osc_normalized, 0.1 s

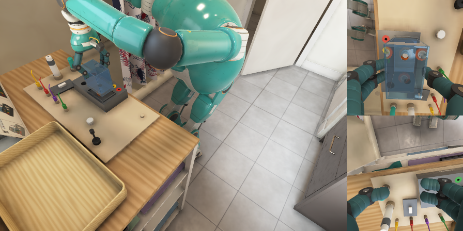R 416 -226 1004, 0 0 -100, -12 99 0, 44, tips 0 -32 129, 12 30 130, -12 30 131. L 488 -21 1006, 0 0 -100, 97 22 0, 53, tips 0 35 145, 12 -35 146, -12 -35 146. Base. Camera 646 604 1451, -43 -49 -76, -78 62 4

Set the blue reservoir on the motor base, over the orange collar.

[0.000, 0.000, 0.000, 0.000, 0.000, 0.000, 0.30, 0.000, 0.000, 0.000, 0.000, 0.000, 0.000, 0.000, 0.000, 0.000, -0.016, 0.001, -0.036, -0.024, -0.067, -0.001, 0.40, 0.000, 0.000, 0.000, 0.000, 0.000, 0.000, 0.000, 0.000, 0.000, 0.000, 0.000, 0.000]
